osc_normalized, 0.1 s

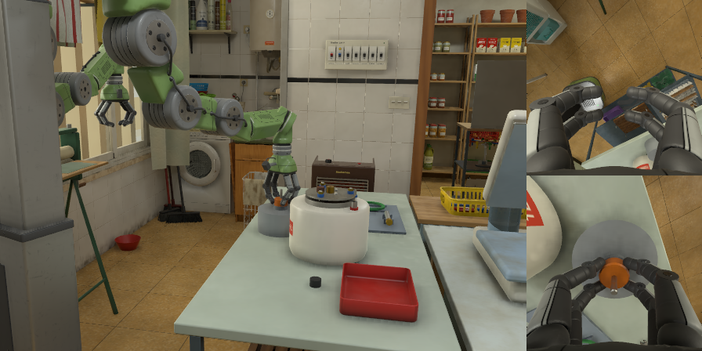R 643 -225 101, 0 0 -100, 12 99 0, 24, tips 20 -19 145, 18 20 146, -18 19 146, -18 -19 146. L 525 388 304, 0 0 -100, 95 -31 0, 30, tips 18 23 131, 18 -23 131, -18 -23 131, -18 23 131. Base. Camera -651 -946 503, 83 51 -21, 52 -85 1

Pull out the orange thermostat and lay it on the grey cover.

[0.000, 0.000, 0.000, 0.000, 0.000, 0.000, 0.60, 0.001, -0.007, 0.001, 0.000, 0.000, 0.000, 0.000, 0.000, 0.000, 0.000, 0.000, 0.000, 0.000, 0.000, 0.000, 0.000, 0.000, 0.000, 0.54, 0.000, 0.000, 0.000, 0.000, 0.000, 0.000, 0.000, 0.000, 0.000, 0.000, 0.000, 0.000, 0.000, 0.000, 0.000]
